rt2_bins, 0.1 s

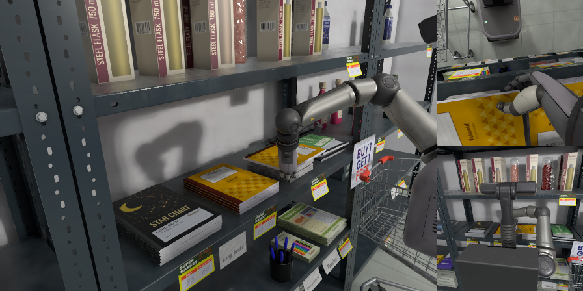R 466 -6 69, 44 -73 -53, -27 45 -85, 27, tips 12 20 105, 18 59 105, 3 60 105, -10 59 102. Base. Camera -24 776 459, 69 -65 -32, -70 -71 -5

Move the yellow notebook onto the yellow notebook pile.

0 129 126 129 121 123 128 171 128 128 128 128 128 128 128 128 128 128 128 128 128 128 128
